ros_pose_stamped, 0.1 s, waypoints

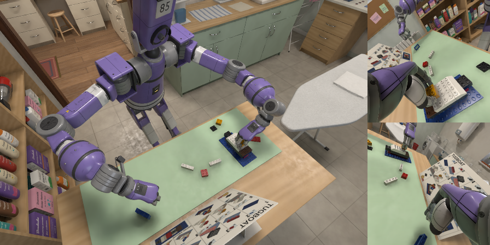R 481 -388 1002, 0 0 -100, 80 60 0, 0, tips 21 44 80, 17 48 124, 6 44 75, -10 40 67. L 583 93 967, -1 0 -100, 24 97 0, 26, tips 15 -24 124, 24 -65 125, 7 -65 126, -10 -43 56. Base. Camera 733 -429 1729, -45 42 -79, 71 71 -3
right_pose: {position: {x: 0.4811, y: -0.3879, z: 1.0016}, orientation: {x: -0.448, y: -0.894, z: -0.001, w: 0.000}}
right_gripper: {position: 0.0000}
right_thumb: {thumb_x: 0.0208, thumb_y: 0.0440, thumb_z: 0.0802}
right_index: {index_x: 0.0172, index_y: 0.0477, index_z: 0.1245}
right_middle: {middle_x: 0.0059, middle_y: 0.0439, middle_z: 0.0747}
right_ring: {ring_x: -0.0099, ring_y: 0.0402, ring_z: 0.0665}
left_pose: {position: {x: 0.5835, y: 0.0925, z: 0.9669}, orientation: {x: -0.118, y: -0.993, z: 0.000, w: 0.004}}
left_gripper: {position: 0.0257}
left_thumb: {thumb_x: 0.0150, thumb_y: -0.0238, thumb_z: 0.1242}
left_index: {index_x: 0.0235, index_y: -0.0645, index_z: 0.1254}
left_middle: {middle_x: 0.0069, middle_y: -0.0646, middle_z: 0.1255}
left_ring: {ring_x: -0.0104, ring_y: -0.0431, ring_z: 0.0561}
base: {forward: 0.0000, left: 0.0000, turn_left: 0.000}

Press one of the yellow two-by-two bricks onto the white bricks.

right_pose: {position: {x: 0.4811, y: -0.3879, z: 1.0016}, orientation: {x: -0.446, y: -0.895, z: 0.000, w: -0.003}}
right_thumb: {thumb_x: 0.0216, thumb_y: 0.0448, thumb_z: 0.0806}
right_index: {index_x: 0.0164, index_y: 0.0485, index_z: 0.1251}
right_middle: {middle_x: 0.0058, middle_y: 0.0431, middle_z: 0.0749}
right_ring: {ring_x: -0.0099, ring_y: 0.0402, ring_z: 0.0664}
left_pose: {position: {x: 0.5833, y: 0.0922, z: 0.9671}, orientation: {x: -0.118, y: -0.993, z: -0.001, w: 0.004}}
left_gripper: {position: 0.0114}
left_thumb: {thumb_x: 0.0181, thumb_y: -0.0531, thumb_z: 0.1144}
left_index: {index_x: 0.0216, index_y: -0.0505, index_z: 0.1210}
left_middle: {middle_x: 0.0054, middle_y: -0.0504, middle_z: 0.1188}
left_ring: {ring_x: -0.0103, ring_y: -0.0418, ring_z: 0.0568}
base: {forward: 0.0001, left: 0.0001, turn_left: 0.000}
